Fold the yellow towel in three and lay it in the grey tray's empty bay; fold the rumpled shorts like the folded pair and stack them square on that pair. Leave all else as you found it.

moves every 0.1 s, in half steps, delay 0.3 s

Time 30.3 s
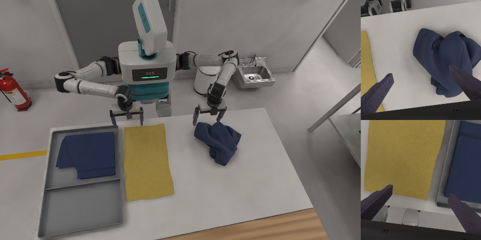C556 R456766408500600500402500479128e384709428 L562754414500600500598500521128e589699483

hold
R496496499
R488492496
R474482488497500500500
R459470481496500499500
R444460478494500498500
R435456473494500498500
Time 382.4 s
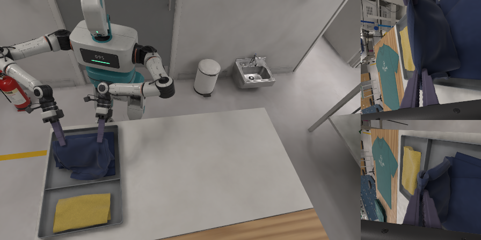C556 R383758370534564431489576564007e299707460 L424758377493564423488576564007e502698422

R500498497 L501498496
R500496493 L502496491
R504492485497500500500 L502492484
R504490478 L504490478497502500500
R505492471 L505490474
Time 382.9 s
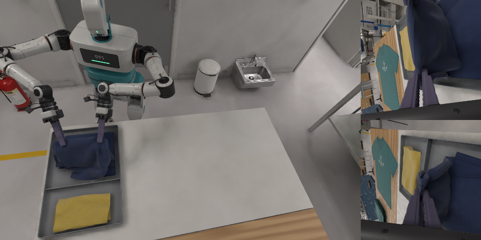C556 R384758369534564431489575565007e300707459 L425758376493564424488575565007e503698422

R507494468 L504494468500502500500
R505496464 L505496464
R506500462 L506500462
R505504466 L507504468
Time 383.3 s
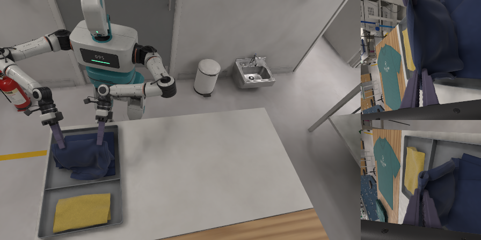C556 R385756363534563431489576564007e303706456 L426756371492564423489576564007e505698423

R504508475 L505508474
R501518486 L502518484
R499528494e502510497 L501528496
R498524509497500500500e495506504 L497524510497500500500
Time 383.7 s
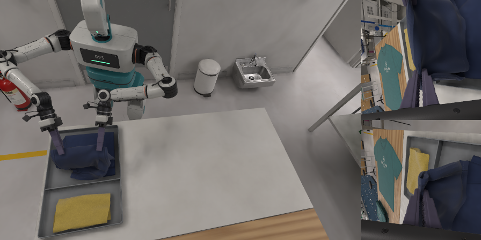C556 R386757356534564431489576564007e307707452 L427757363492564424489575565007e506699423

R497514523 L495514524
R493508532496500499500 L495506534496500499500
R492506537 L495506536
R493506535497500500500 L495506536496500499500e485498496
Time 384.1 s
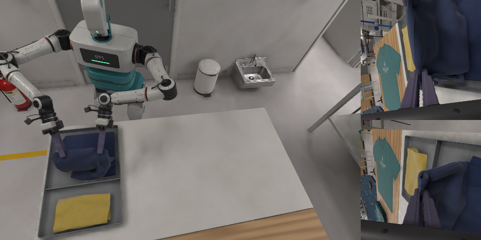C556 R386762358534563430488577563007e306709453 L427762365492563423489576564007e505701423

R495504534496500499500 L495506534
R495506534 L495506534497500500500
R495506534497500500500 L495504534496500499500
R496506532496500499500 L495506534
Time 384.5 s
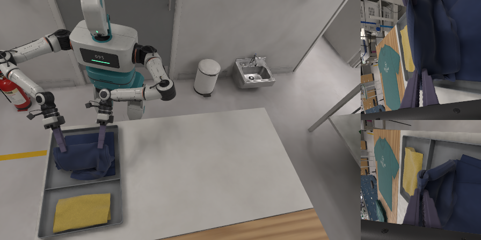C556 R384763365534561428489578561007e301711458 L425763373492561421489578562007e503701422

R495508534 L494508531497498498500
R493510532498500499500 L494510531496498499500
R494510531497500500500 L494510531
R497510528496500499500 L495510529497500500500
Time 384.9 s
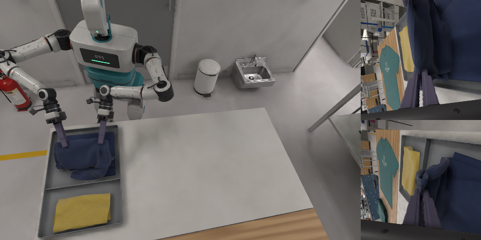C556 R383765373535559427489580559007e297714462 L424765380493559420490579560007e500703420

R497508523 L496510525
R497508518 L497508518498500499500
R498504509 L498504509
R499502504 L500502503
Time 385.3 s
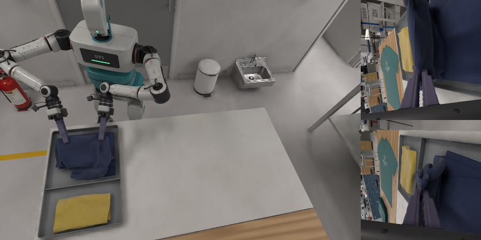C556 R382767379535557426490581558007e294717466 L423767386493558419489580558007e496705419

hold
hold
hold
L500498500497500500500
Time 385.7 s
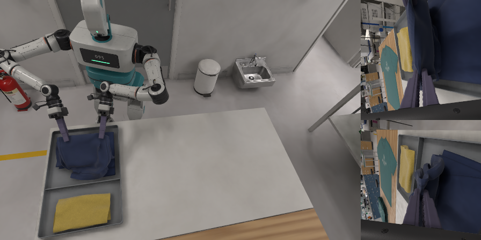C556 R382768380535557426490581558007e293718467 L423768387493558419490581558007e495706419

R500498500497500500500
R501496498 L500498500
R500494497500500500500 L500494497
R500484493e505482494 L500484493502500501500
R503474487501500498500 L503474487
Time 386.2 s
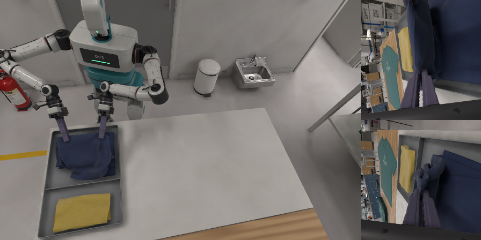C556 R382767380535557425489582557007e293718467 L423767387493557418490581557007e495706419

R503466482503500500500 L503466482503500500500
R503460480 L505460481
R504456475502500501500 L504456478502502501500
R504456475503500500500 L505458476502500501500
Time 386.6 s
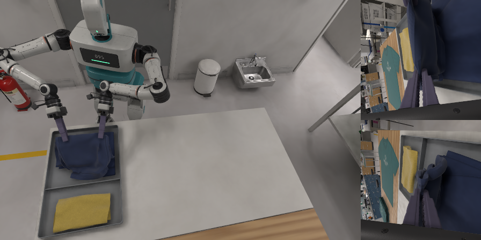C556 R382762377535558426490581558007e294713465 L423762385493558419489580559007e497702420

R504456475 L504458475503500500500e516470512
R504456475502500501500 L504456475
R504456475e514468488 L504454475502500501500
R507454475500500500500e517468488 L505454474
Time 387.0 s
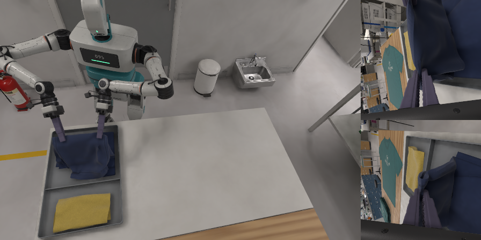C556 R383753372535559427489579560007e297708462 L424753380492560420489579561007e502697422

R505456474501500498500 L505456474500500500500
R503460472503500500500 L503460472500500500500
R503462470 L506462469502500501500
R506466469 L507466468
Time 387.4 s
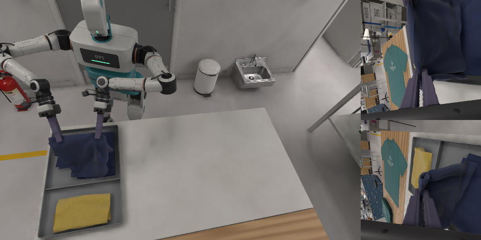C556 R384744367535561429489578561007e300701460 L425744374492561421489578562007e505692425

R507470465502500501500 L507470465502500501500
R505472461 L506472462
R507474458502502501500 L507474458502500501500
R507476455503502500500 L508476456503500500500
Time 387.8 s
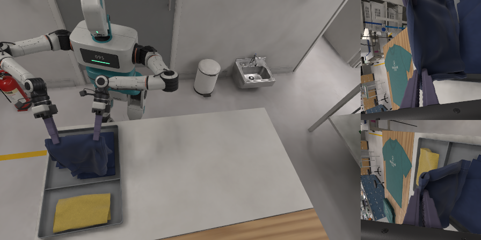C556 R385737361535562429489577562007e304698457 L426737368492562422489577563007e506691426

R508480453 L510482454
R508488453500500500500 L508488453500500500500
R508498450500500500500 L508496450e495502496
R508504443 L510504444500500500500e494504495
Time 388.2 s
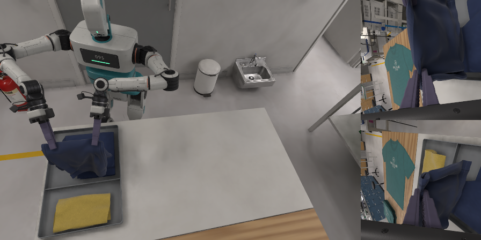C556 R387731350534564431489575565007e313696450 L428731357492564424489575565007e507690426

R510510444 L508510446e492508494
R508514453 L508516453
R504520468 L506520469
R501528486 L503528487
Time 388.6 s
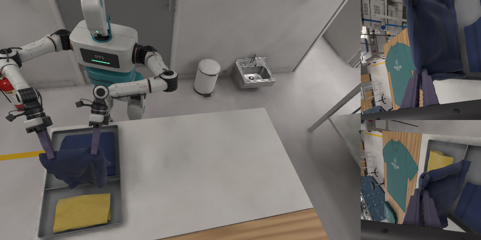C556 R389732338534565432489575565007e322698444 L430732346492565425489574566007e505691425

R500538500 L500538500
R498550506 L498550506
R498554506 L500552507
R498552509 L500552510
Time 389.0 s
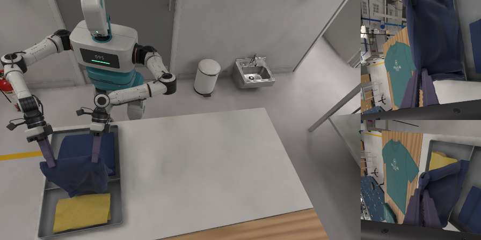C556 R390739334534564431489575565007e324701442 L431739342492565425489575566007e504695424

R498548516 L499548514
R496546522e482510507 L497546520
R495538526 L495538526
R493526532497500500500 L495528534497500500500
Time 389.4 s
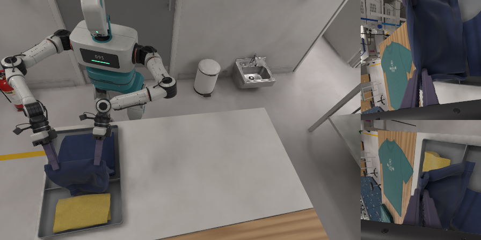C556 R390750336534564431489575565007e321706443 L430750344492565424489575565007e505700423

R492520540497500500500 L494518541496500499500
R492514547496500499500 L492514547496500499500
R492512550496500499500 L491512548e500498500
R492512550 L491512548497500500500e496498499
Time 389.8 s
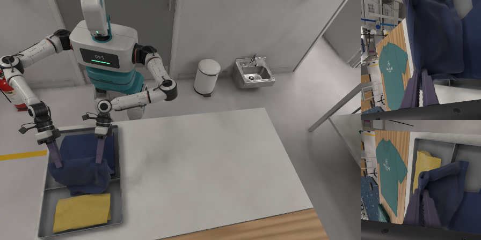C556 R388757343534563430489576564007e315707446 L429757351492563423489576564007e506703423

R492510547498498499500 L492510547
R492510547 L494510548498500499500
R492508547497500500500 L492508547
R491508548 L491508548497500498500
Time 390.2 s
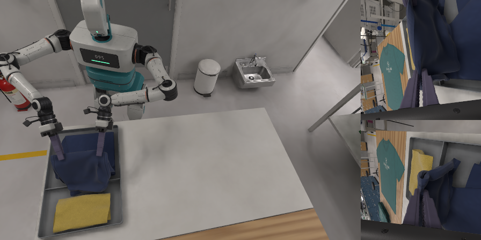C556 R387759353534561429489578562007e309708450 L427759360492562422489577562007e506703423

R492510547498500499500 L491510548
R492512547498500499500e476508525 L492510547497498500500
R492512547497500500500e475508526 L493510545497498500500
R492512547496500499500e478514526 L492512547496500499500
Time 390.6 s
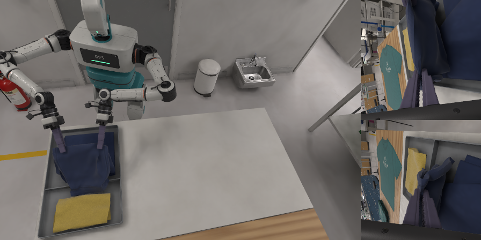C556 R384761364534560428490579561007e301712457 L425761372492561421490578561007e504704422

R493514542496500499500 L493514542496500499500
R494514538496500499500 L494516538496500499500
R497512528 L495512529
R497508518 L495508519497500500500
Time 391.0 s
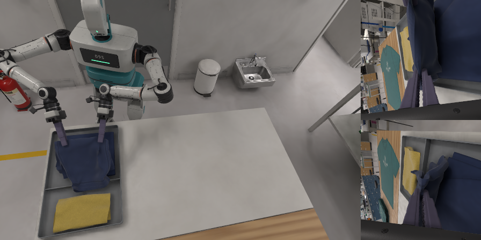C556 R383764374534558426490580558007e296714463 L424764382492559419490580559007e500706420

R498504509 L498504509
R499502504498498499500
hold
hold
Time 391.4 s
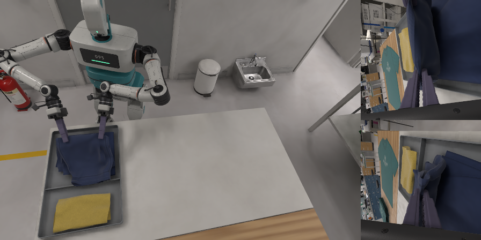C556 R382766379535557425490581558007e294717466 L423766386492557418490581558007e497708419

hold
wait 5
R500500503 L499502504498500499500
R500502507 L498504509
R497508513497500500500 L498506516496500499500e481494495
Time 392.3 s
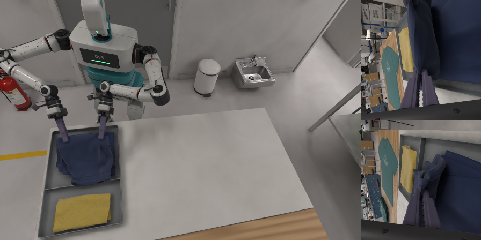C556 R382766379535556425490582557007e294717466 L423766386492557418490581558007e497708419

R497510520496500499500 L497510520e474488495
R496514525496500499500 L496514525496498499500e465488493
R495516526494500501500 L497518528496498499500e454488495
R497520528494500501500 L497520528494498498500e449486494
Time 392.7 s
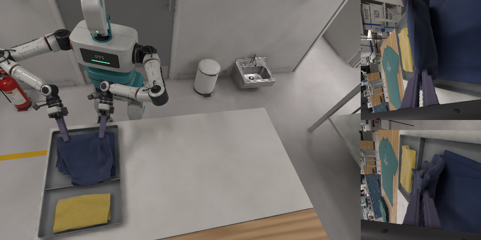C556 R382768382536555425490582556007e293718468 L422768389493556417490582556007e493707418

R498520526496500499500 L497520528e451486495
R497522523496500499500 L496520525496500499500e451492498
R499522522494498498500e493558532 L496522522494500498500e447492497
R500522520494498498500e496594548 L495522519494500498500e450496497
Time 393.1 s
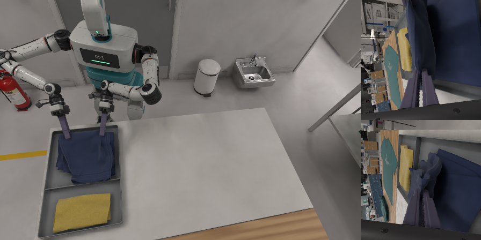C556 R381772387535553423490584553007e291723472 L421772395494553415490584553007e483704417

R498518516496500499500e506606555 L496518515496500499500e459496501
R497516513496500499500e516604558 L497516513496500499500e463498502
R497518513496500499500e526606565 L499518514e460500502
R496520515494500498500e537604571 L498520516496500499500e456502504
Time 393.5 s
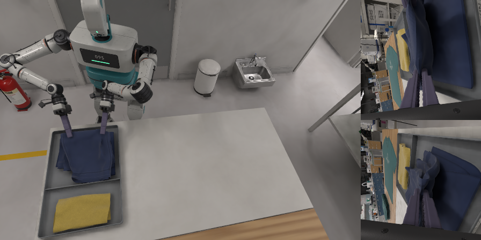C556 R380776391536550421490586550007e290740481 L421777399495550413491586550007e473703417

R495520516494500498500e547600576 L498520516496500499500e452504506
R495522516493502500500e561598584 L497522518494500498500e446506509
R494526518493502500500e569588588 L495524519493500500500e440510512
R493528520491502498500e567570584 L495526519493500500500e442516514
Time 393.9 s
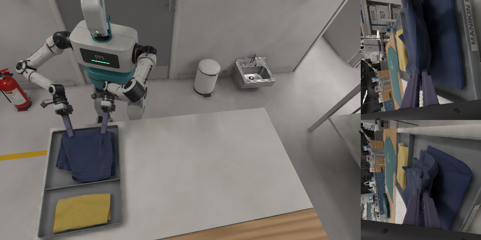C556 R380781394537547420491588547007e297762495 L420781402495547412492588547007e464704418

R494528518491502498500e559550575 L497526518494500498500e453528512
R498524516493500500500e548534562 L498526516494498498500e466534509
R499520512493500500500e539522548 L497520513494500501500
R498516509e527514533 L498514509496500499500
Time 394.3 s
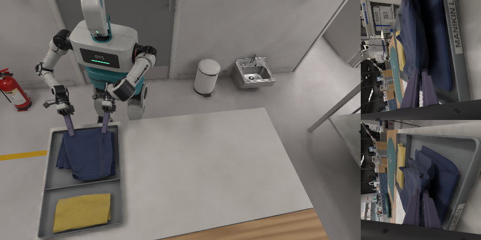C556 R379787398537542417492590543007e311777513 L419787406495543410493590543007e452707420

R499508504e518508519 L501508506
R500502503e508504509 L500504503
Re502500504
R500500500
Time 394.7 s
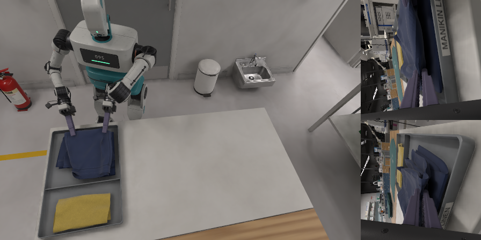C556 R378790400537540416492591540007e317780521 L419790408496540408493591540007e448712421

R500500500
hold
R500498500498500499511 L500498500500500500511
R501496498 L501494498
R500492497500500500521e513508500 L500492497500500500521
R501490496e518510499 L501492496
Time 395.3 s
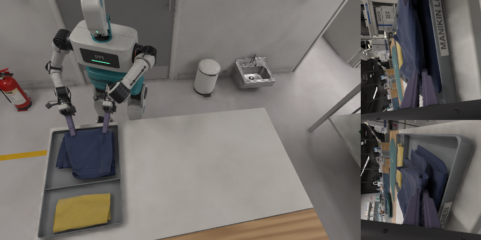C556 R378790400537540416492591540007e318780521 L419790408496540408493591540007e448712421

R502492497500500500506e514508498 L501492496499500502510
R500494497 L501494496
R501496498 L501496498
L500496500
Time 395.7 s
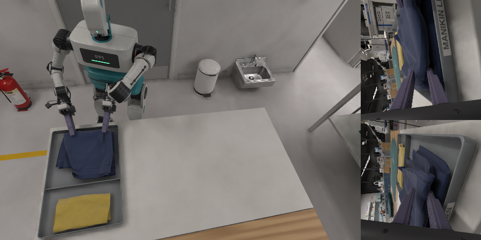C556 R378789400537540416493591540034e320782521 L419789407496540408493591540035e449711421

R499500504503500500500 L499498504503500500500
R495498516512500501500 L497496518512502501500
R494498528520500503500 L494496528521502506500e510464500
R494496531525500504500 L495496529524500505500e513456500
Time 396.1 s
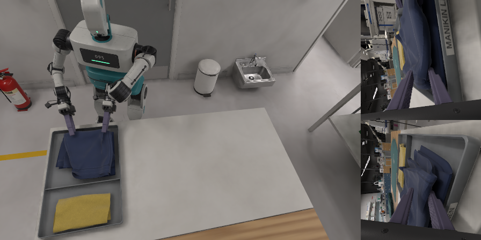C556 R379788399537540416493591540034e320782520 L419788407496540408492591540035e449710421

R494496531526500505500 L495496529525500504500e521462499
R495496529526500505500 L494496531526500505500
R495492529525500504500 L495492529526500505500
R496486522524500505500 L496486522525500504500
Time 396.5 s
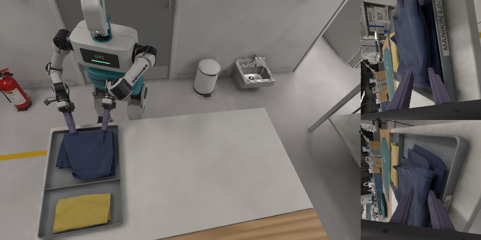C556 R377787405536553423491584553034e317781516 L418787413494553415490584553034e453702420

R496478515524500505500 L496478515523500503500
R500466507522500504500 L498466509520500503500
R500456503520500503500 L500456503520500503500e576470500
R500454503520500503500 L500454500520500503500
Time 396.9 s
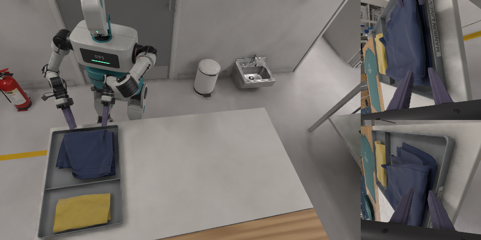C556 R376785411534567434488573568034e315779504 L417784419492568427487572568034e463696419

R500456500519500505505e498466410 L501458498518500503504
R498462493512500507500e487456422 L502462494513498500500
R494466485507502508509e481452435 L506466489508496496508
R493470477507502508500e482450441 L509470482508496493500
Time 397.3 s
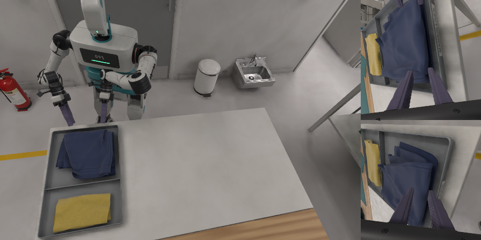C556 R376775412532577445486561578034e316774485 L417775419490578438486560578034e479689420

R493472470508502506503e485446443 L511472476509498494504
R492474464508504506500e486446449 L515472471508498496500
R492474458505504506504e490446454 L517474468508496496504
R490474454505502506500e493446457 L518476463508496496500
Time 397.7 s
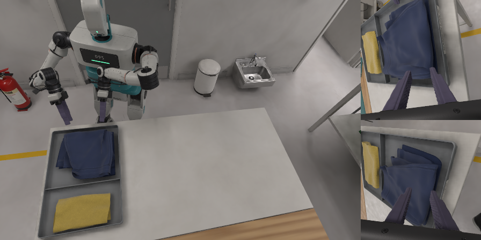C556 R375768408526582450484555582046e313763471 L418768416494583444486555582047e486684422

R488476453505502506504e492442461 L519476462508498493503
R488476453505502506500e489436464 L520476460508498493500
R486476452505504506504e490432467 L519476462508496496504
R485474453505504506500e497436468 L521476463508496496500
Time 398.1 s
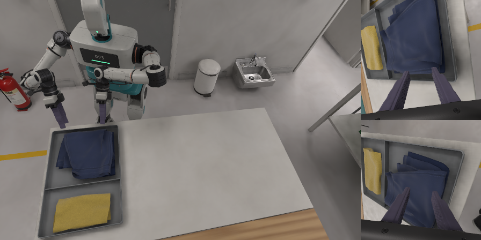C556 R373762398521586454483550585054e311751461 L422762409497586449485550586054e494683425

R488474456505502506500e502442471 L521474463508498493503
R489474462508502506500e505444474 L519474465509498494500
R487474465508502506500e509444474 L517474468510496497500
R487474465511502506500e511442476 L519474469511496498500
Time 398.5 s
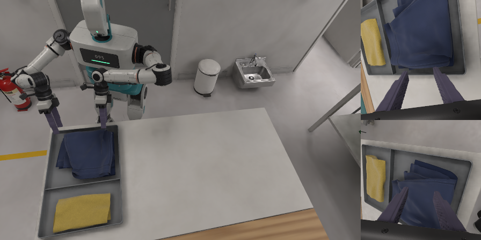C556 R370757388515589457483545588058e310737454 L427757401502589455485545588061e499682427

R487472467511502506503e515444477 L520474470513498500500
R486472469512502504500e524452475 L520474470513498500500
R486474472512502504500e524452478 L519474472513498500500
R487476475509502504500e522450481 L518476473513498500500
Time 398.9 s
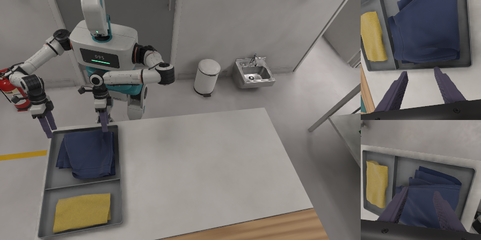C556 R367751380510593464482537591058e313724448 L431751394505593463484537591060e502682428

R489478479508502503500e518460486 L517480478510498500500
R494486485506502502500e514472491 L512488484506498499500e502498501
R496494492e505482496 L506494492503500500500
L502496497e500500500
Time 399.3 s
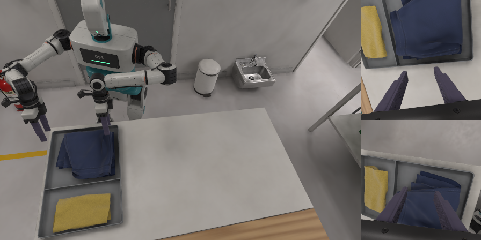C556 R364746374507596472483529594061e318714444 L435746388505596472483528595060e503682428

R498500499
hold
hold
hold
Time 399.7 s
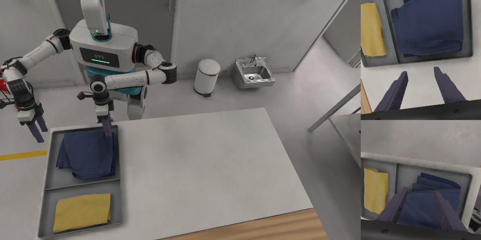C556 R364745373506596474483527595061e319713444 L436744386505597475483526595060e504682428

R494498501502500497503 L503498502500500503503
R487494500503498492513 L508494503500500510513
R479486501505498486500 L515488507501502518500
R470482503507496480522 L523484510501504526526
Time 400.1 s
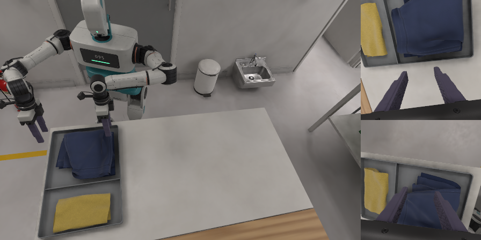C556 R364744373506596474483527595061e319713444 L436744386505597474483526595060e504682429

R464478501509496474500 L526480512501504531500
R462476501511496473510 L527478513502504534510
R463476502509496474500 L526478512503504532500
R468478503509496479504 L524480511503504530504
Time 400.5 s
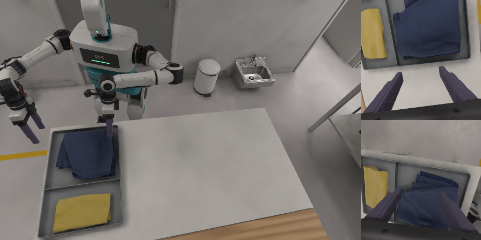C556 R358741373518596479484524596086e315712446 L440741388489596474481523595086e518687434

R476484502507498485500 L518484509501502521500
R486492502504500491500 L511490506502500511500
R492496501501500496500 L503496502501500506500
hold
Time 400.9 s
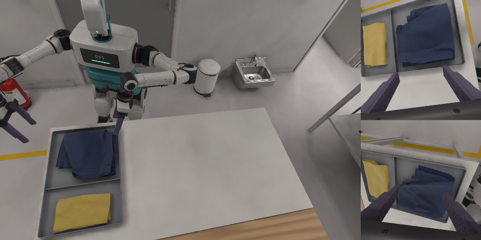C556 R351736373536592487485520597100e314710447 L446736390467591476479518596100e532694443

hold
hold
hold
hold
